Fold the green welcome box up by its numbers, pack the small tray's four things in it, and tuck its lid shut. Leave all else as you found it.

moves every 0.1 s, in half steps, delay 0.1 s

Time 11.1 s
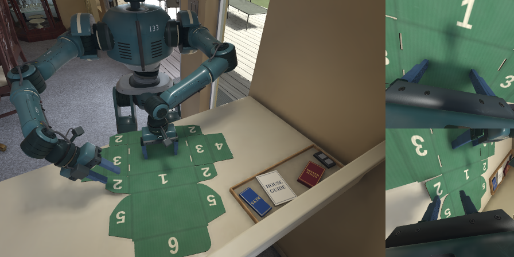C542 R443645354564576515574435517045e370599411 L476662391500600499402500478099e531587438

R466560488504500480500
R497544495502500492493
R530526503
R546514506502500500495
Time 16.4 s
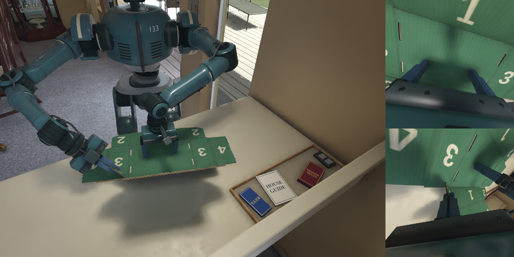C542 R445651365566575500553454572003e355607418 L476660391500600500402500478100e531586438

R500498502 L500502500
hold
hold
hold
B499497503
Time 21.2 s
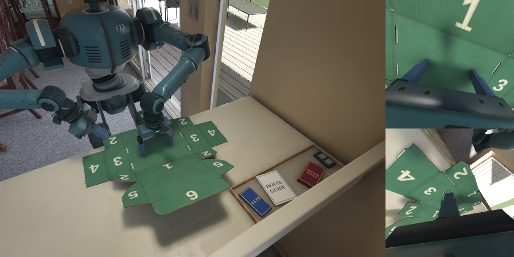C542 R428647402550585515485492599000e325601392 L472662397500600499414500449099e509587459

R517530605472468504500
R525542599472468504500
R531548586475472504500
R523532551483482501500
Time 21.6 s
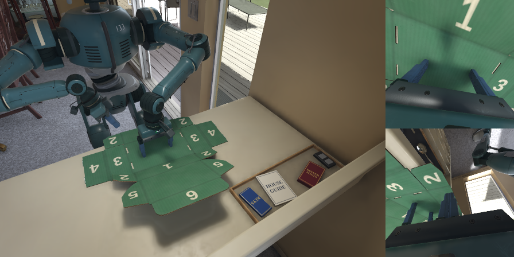C542 R432654425545589507463511592000e337605388 L472662397500600499414500449099e509587459

R510512515
hold
hold
hold
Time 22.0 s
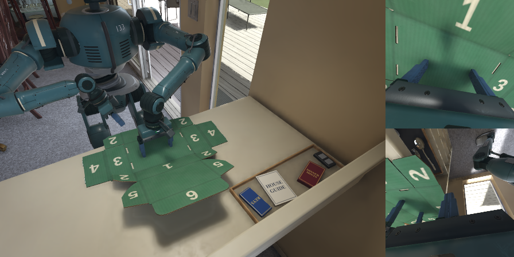C542 R433657429545589504459516590000e345608386 L472662397500600499414500449099e509587459

hold
R503502495
R505502491
hold
hold
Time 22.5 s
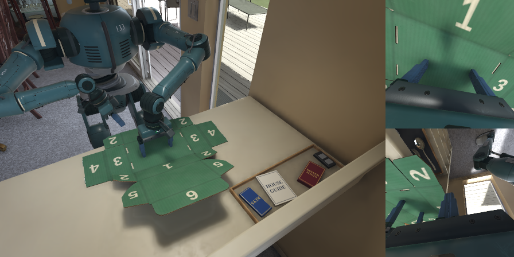C542 R434657429545589504459516590000e345608386 L472662397500600499414500449099e509587459

hold
R510544492482500491500 L500542500
R516576489465500484500
R516558484474500489500
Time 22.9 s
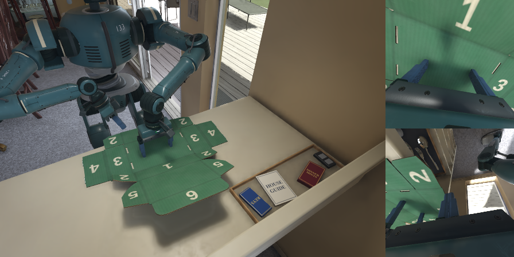C542 R435662428548588497460526588000e346611387 L472662397500600499414500449099e509587459

R514520476
R510480476498500499500e501476491
R510448476
R516436465
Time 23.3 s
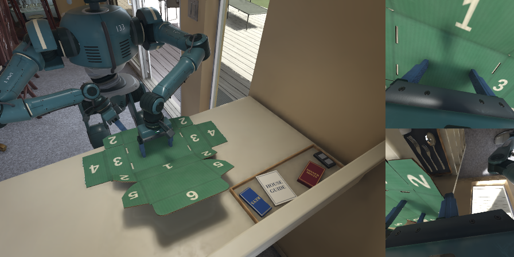C542 R437664425551585490460534585000e347615388 L472661397500600499414500449099e509587459

R521440452500502500500
R524448435503502502500
R524460424506502501500
R526478429508504502500
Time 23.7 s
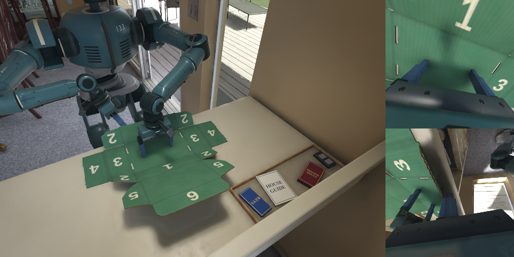C542 R440651417551586492460532586000e347605385 L472662397500600499414500448099e509587459

R527490444509502505500
R529502452509502505500
R527508455508502502500
R524516460508500502500
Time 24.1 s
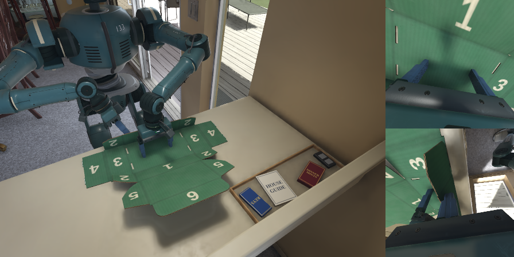C542 R445649406548588497460525588000e347602385 L472662397500600499414500448099e509587459

R521520464508500502500
R514516476
R506506490
R496490511495500497500e494486499
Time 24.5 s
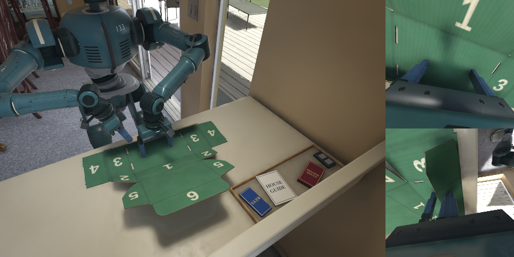C542 R448652402546589501459521589000e349603385 L472662397500600499414500448099e509587459

R485480533489500496500e491484499
R472486546487500495500
R468502551488500493500
R473520554491500495500
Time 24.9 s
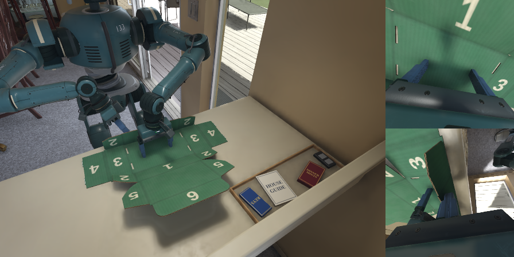C542 R443649410549587494460529587000e347601385 L472662397500600499414500448099e509587459

R479530550
R465524519501502505500
R443514478505502512500
R432508457505502515500
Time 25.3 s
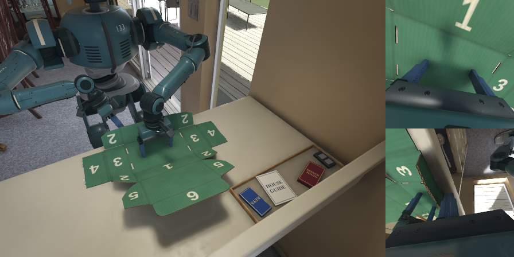C542 R434654416547588491460530587000e340604387 L472662397500600499414500448099e509587459

R439504454503502514500
R467494450504502509500
R498482445e485474502
R526474445
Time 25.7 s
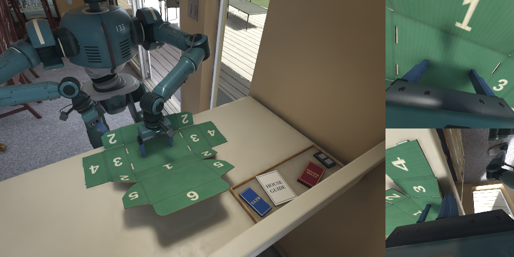C542 R425653407542591492460526588000e331601389 L472662397500600499414500448099e509587459

R545472452
R565474469
R575482487
R570490504
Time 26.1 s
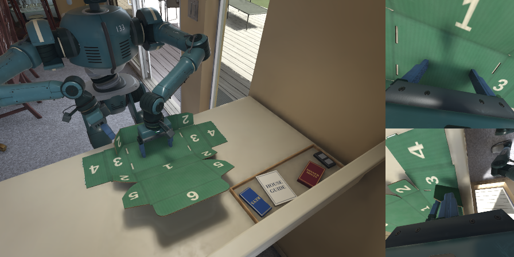C542 R436647400541591493459525588000e338597386 L472662397500600499414500448099e509587459

R557496518
R547506530
R539514540
R526520543500500500500
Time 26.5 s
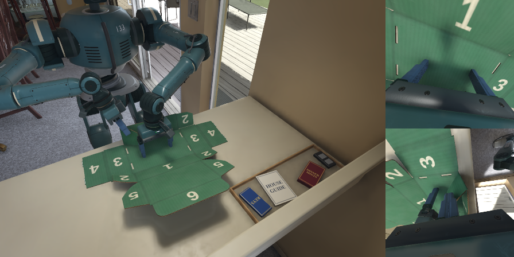C542 R447646405541591492460526588000e352598383 L472662397500600499414500448099e509587459

R515522541
R507518527
R503512514
R501508503
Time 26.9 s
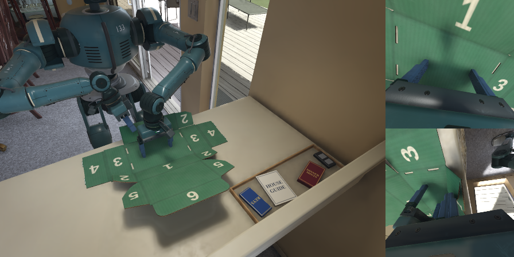C542 R449649413541591492460526588000e360601383 L472662397500600499414500448099e509587459

R501498498e497492498
R498454487507500497500e485470498
R495414474513500494500
R478428443518498492500
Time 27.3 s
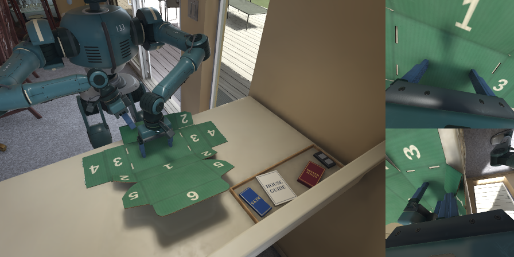C542 R449643412543590494460524588000e358598383 L472662397500600499414500448099e509587459

R464466411518498492500
R454498393518498492500
R454512389518498492500
R455520387516498493500
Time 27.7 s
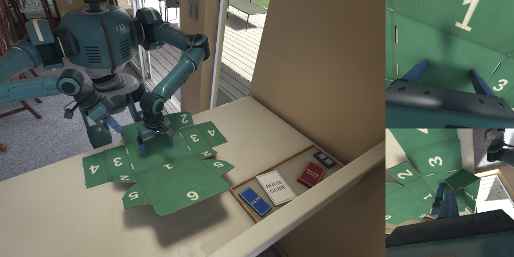C542 R441636394548587507460515590000e342596385 L472662397500600499414500448099e509587459

R462524389516498493500
R480538393516498493500
R500554395516498493500
R515564397516498493500
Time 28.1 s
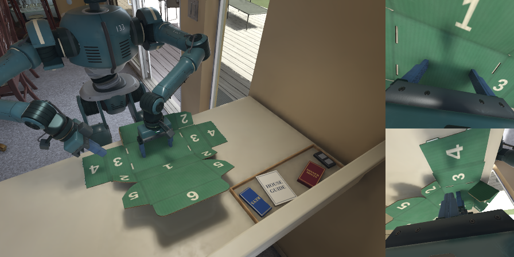C542 R434642371553583518459506591000e334600388 L472662397500600499414500448099e509587459

R519566406516498493500
R514544441509498496500
R509518477
R505506496
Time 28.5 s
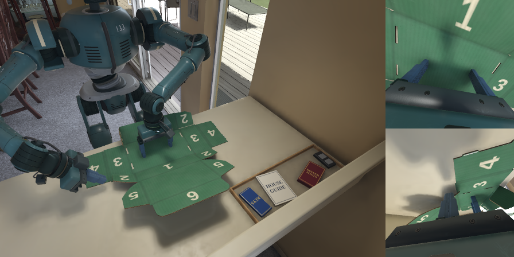C542 R437651356556579526458500591000e345607386 L472662397500600499414500448099e509587459

hold
R502504497500500500500
R502504497
R513512498
R532526498
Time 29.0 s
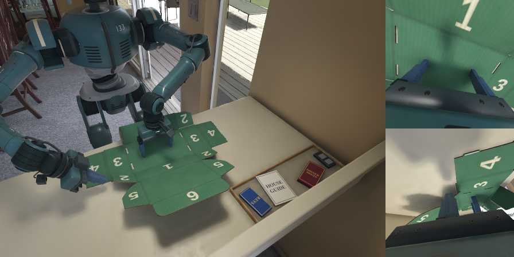C542 R437651356556579525458500591000e346607386 L472662397500600499414500448099e509587459

R545536499502498501500
R549536499
R539514509
R518474525
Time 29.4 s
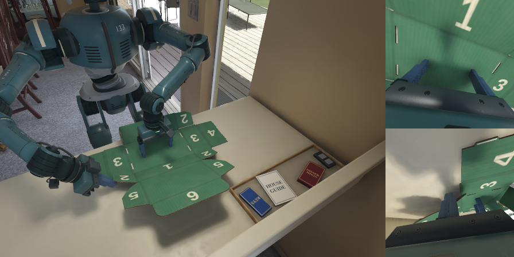C542 R445657356556579526458500591000e354610385 L472662397500600499414500448099e509587459

R515450537e481474496
R525450540e494474494
R542466539e516478493
R558480532e535492495
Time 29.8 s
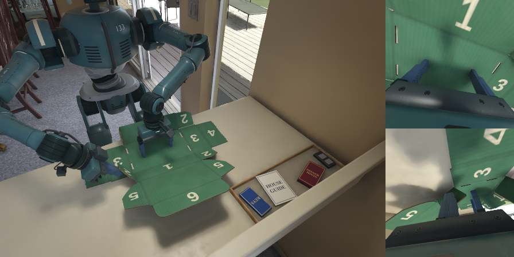C542 R449649364556579526458500591000e352606385 L472662397500600499414500448099e509587459

R568498522e553500497
R570518511
R563534503
R554540495
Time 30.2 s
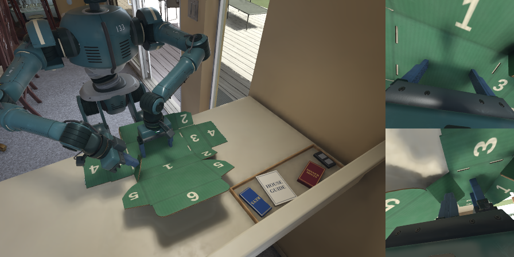C542 R462647370556579526457500591000e362605384 L472662397500600499414500448099e509587459

R540542491
R527538490
R515530490
hold
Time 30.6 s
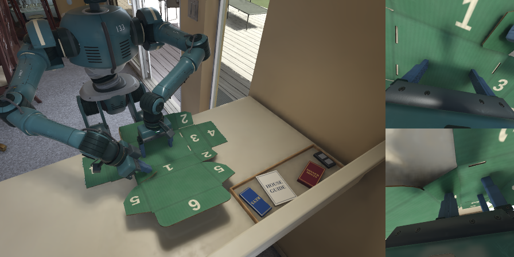C542 R471655369556579527458500591000e372608385 L472662397500600499414500448099e509587459

R502494492499500506518
R498468485494500518500
R496446479492500525536
R494440483491500527500
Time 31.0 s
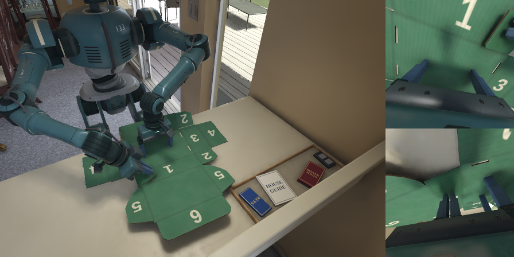C542 R471651367549584524458499591014e377603385 L472662397500600499414500448099e509587459

R490440485489500526536
R488444488488498528500
R486458492491498527536 L501526503
R487478495497498524500 L501498503
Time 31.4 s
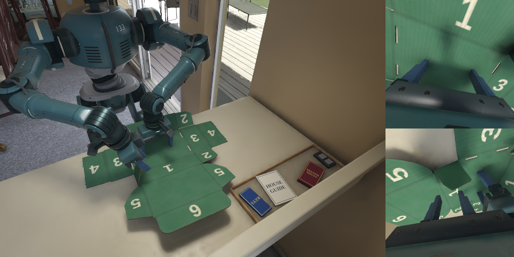C542 R469639365534592518457498590045e382593385 L472662397500600499414500448099e509587459

R485492494503500523500 L513484510
R485492498504500521500 L532484517
R479492499499498521518 L547494526
R473498498493498524500 L552502526
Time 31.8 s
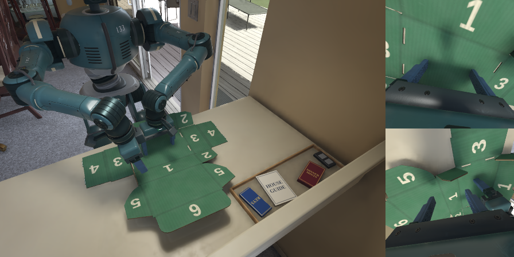C542 R465636364518597518458491590072e388588388 L475659399500600500414500449100e512586462

R469504498490498524529 L542512520
R473506503489496522500 L520526510
R479508504491498518500 L505534503
R487512506496500511500 L498534499
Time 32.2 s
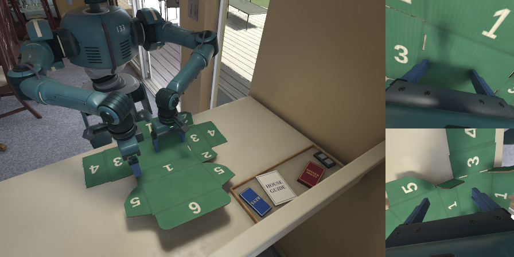C542 R460636364501599512457490590107e391585389 L484661403500600500414500449100e517587467

R495514504 L500538500
hold
hold
hold
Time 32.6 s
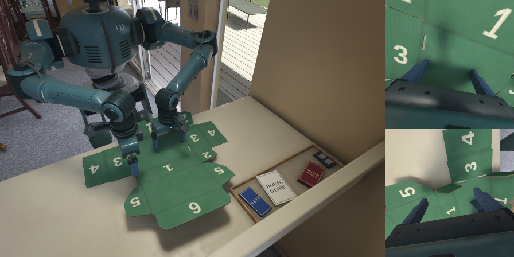C542 R457637366496599510458490590110e390586389 L484662403500600499414500449100e517587467

hold
hold
hold
R502506497
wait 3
R499532506501498503500
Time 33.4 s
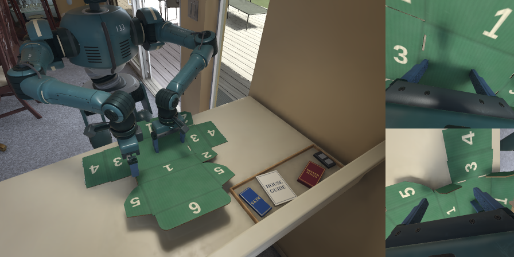C542 R457637366496599510458490590110e390586389 L484662403500600499414500449100e517587467

R493556519502498504500
R487546530504498505500
R485518533507500504500
R486494531511500504500
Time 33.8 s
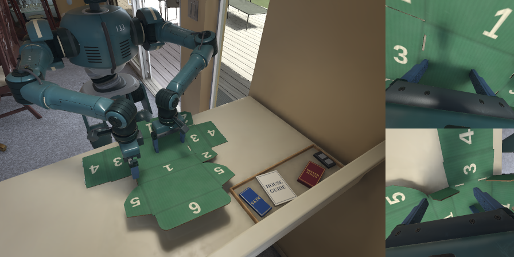C542 R455645371494599511457487589110e387589387 L484662403500600499414500449100e517587467

R489480531516500507500
R487478530520500510500
R486482531520500510500
R486488531518500509500
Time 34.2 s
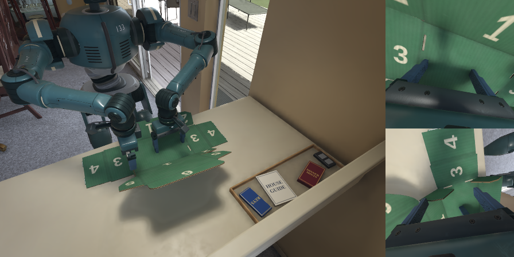C542 R452641378489597522458475587110e386589387 L484662403500600499414500449100e517587467

R486494531516500507500
R485504533
R484512535
R484518535
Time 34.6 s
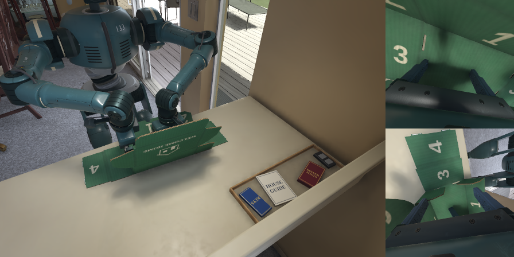C542 R449639385485594530459467585110e384589386 L484662403500600499414500449100e517587467

R486524531502500501500
R491526518495500497500
R497526510487500495500
R497526505485500494500
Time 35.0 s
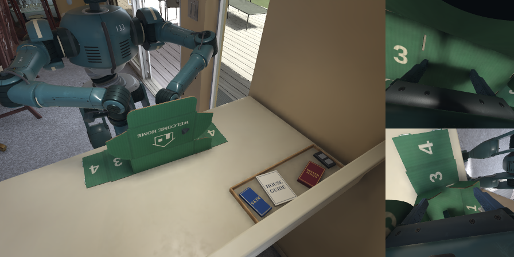C542 R446641391488596526459472587110e378590385 L484662403500600499414500449100e517587467

R499524502487498495484
R502522497492498498500
R506520490500500500472
R507522484500500500500e506498501
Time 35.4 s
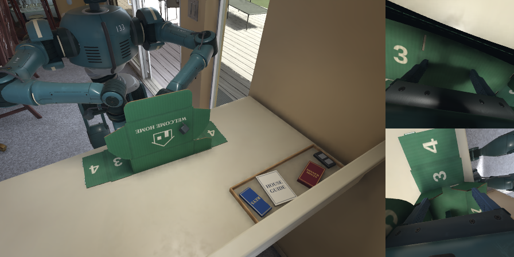C542 R446643391493599513457486589097e375589384 L484662403500600499414500449100e517587467

R510522480497500498476e504500500
R509522482492500498500
R510522480487500495482
R509524482480500490500
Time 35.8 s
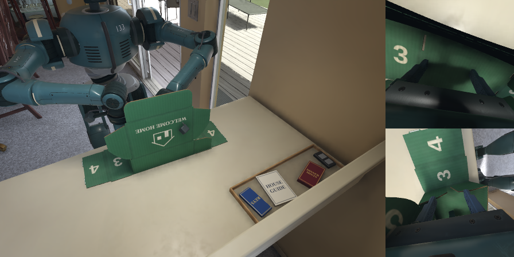C542 R447645388495599509457490590063e375588384 L484662403500600499414500449100e517587467

R507526484478500489500 L498532499
R509528489485500494500 L498504499
R509530493 L502472504502500501460
R507530497 L519452523501498503460
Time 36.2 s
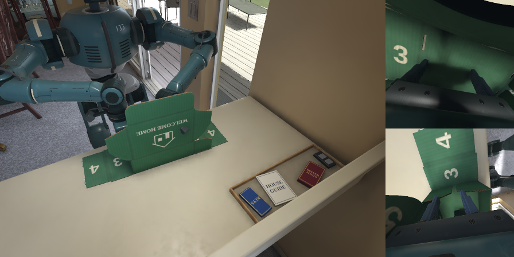C542 R449645386502600494457506590050e373587384 L484661403500600499414500449100e517587467

L542454543501492505460e538468553
L558474551506472517460
L563488547510452529460
L568494543512442535460
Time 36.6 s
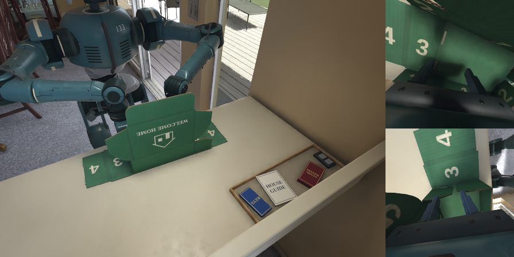C542 R449646386503600493457507590050e373587384 L491652412494600500419496441072e524582477

L569494541514440536460
L570494539514440536460
L569496532512440535460
L573498511512440535464
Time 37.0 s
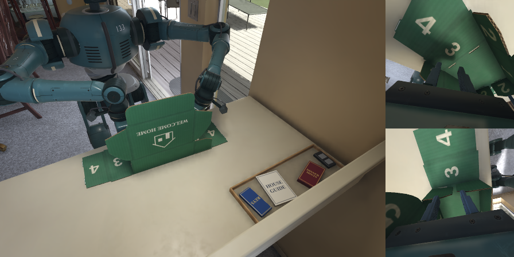C542 R450646386503600493457507590050e373587384 L505650421467595500455485412036e533586494

L573500483512442535500
L565502453512442535500e494520475
L554504432512442535500
L551506421512442535500
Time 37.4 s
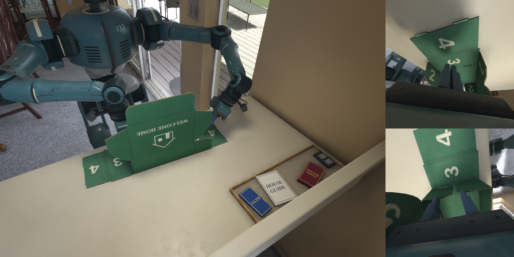C542 R450646386503600493457507590050e373587384 L520649419446583488501486401000e534591497

L549506417511444532500
L532510419507460523500
L506514424505478512500
L465516442
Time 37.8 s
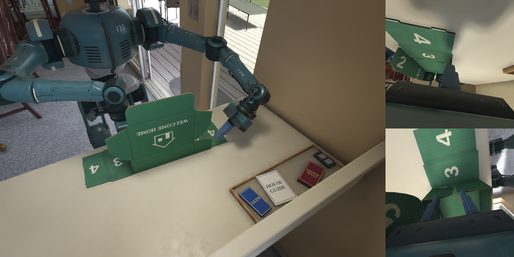C542 R450646386503600493457507590050e373587384 L530650403435570471539498408000e527598482

L438516463
L454512484
hold
hold
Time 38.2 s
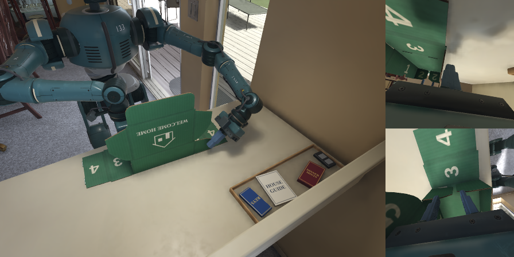C542 R450646386503600493457507590050e373587384 L520652395435570469543500409000e525600478

hold
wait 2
L504504493
hold
hold
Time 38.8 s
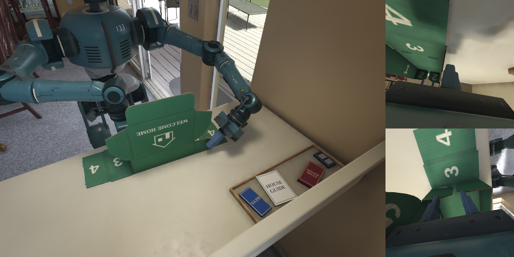C542 R450646386503600493457507590050e373587384 L521652395435570469543499410000e525600478

hold
L493504519498498496500
L483502544494498490500
L472500551489498479500e548462599
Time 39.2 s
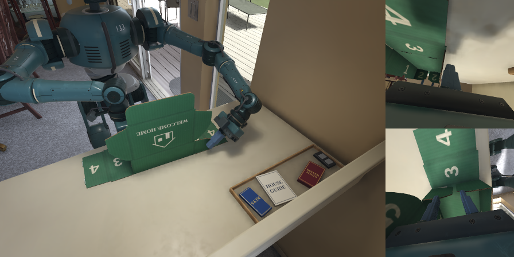C542 R450646386503600494457507590049e373587384 L520652396436570468543498410000e526600481

L458500540486498473500e536462589
L449500530484498472500e524468577
L449500516485498475500e514472548
L452500502487498476500
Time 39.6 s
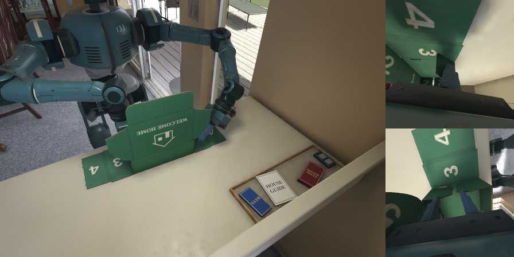C542 R450646386503600494457507590049e374588384 L511652406453578458543479412000e535591502

L453502493489498475500
L456502488489496475500
L455502473484492472500
L456502460480490467500e482448452
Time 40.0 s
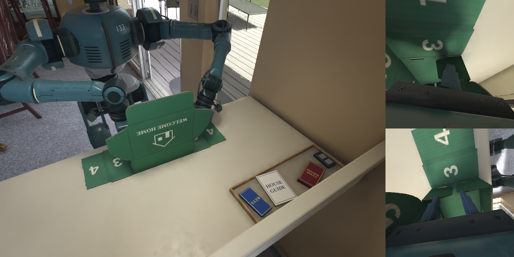C542 R450646386503600494457507590049e374587384 L502652405467581451541465416000e535586502

L464504451478492471500e476456439
L476504442478494475500e481490447
L489504452481494482500e488512462
L499502467487494487500
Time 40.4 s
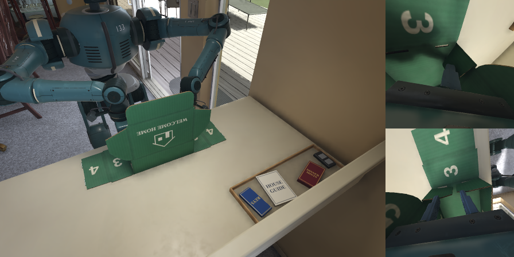C542 R450646386503600494457507590050e374587384 L494652395490576435535442426000e530579489

L501502482
L503500490
L502474504508500502500
L502436520522498506500e503460523
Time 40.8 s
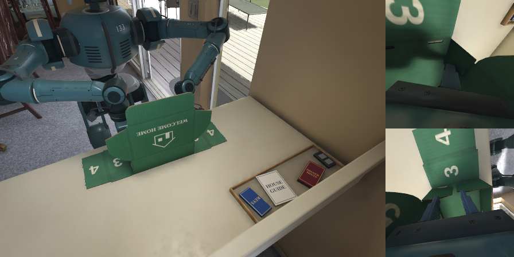C542 R450646386503600493457507590050e373587384 L494652392494573432534438429000e530581488

L501420545532498509500e507460539
L503442585537500513500e514470559
L509468615538500514500e516478575
L511490630540498515500e516490582
